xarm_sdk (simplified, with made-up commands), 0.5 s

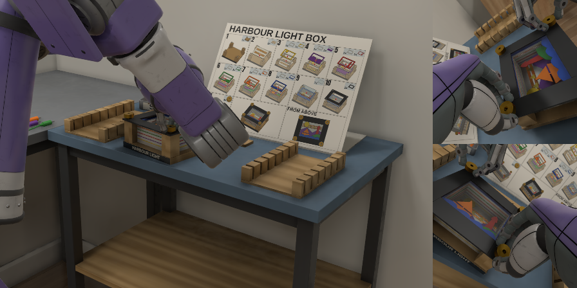R 448 9 91, 0 0 -100, 100 1 0, 18, tips 17 32 124, 24 64 125, 6 66 126, -10 40 60. L 583 141 91, 1 0 -100, -9 100 0, 19, tips 17 -30 124, 24 -63 125, 6 -64 125, -10 -40 60. Base. Camera -526 -816 503, 77 55 -34, 59 -81 2
right.set_servo_cartesian([447.6, 9.4, 90.9, -179.9, -0.2, 90.6])
right.set_gripper_position(162)
right.move_thumb(16.7, 31.7, 124.2)
right.move_index(24.2, 63.8, 125.0)
right.move_middle(6.0, 66.3, 125.6)
right.move_ring(-9.7, 40.5, 59.8)
left.set_servo_cartesian([583.2, 140.6, 91.0, -180.0, 0.5, -175.0])
left.set_gripper_position(166)
left.move_thumb(17.1, -29.8, 124.2)
left.move_index(23.9, -63.1, 124.8)
left.move_middle(6.4, -63.9, 124.9)
left.move_ring(-9.7, -40.4, 59.9)
base.move(0.0, 0.0, 0.0)

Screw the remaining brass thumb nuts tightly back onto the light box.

right.set_servo_cartesian([447.0, 8.2, 90.9, -179.9, 0.4, 90.4])
right.set_gripper_position(201)
right.move_thumb(16.7, 29.8, 124.2)
right.move_index(24.2, 65.8, 125.0)
right.move_middle(6.1, 68.3, 125.6)
right.move_ring(-9.7, 40.5, 60.1)
left.set_servo_cartesian([583.4, 139.1, 91.4, -180.0, 0.7, -175.8])
left.set_gripper_position(213)
left.move_thumb(16.0, -28.3, 124.3)
left.move_index(23.9, -65.6, 124.7)
left.move_middle(6.5, -67.0, 124.9)
left.move_ring(-9.7, -40.4, 59.6)
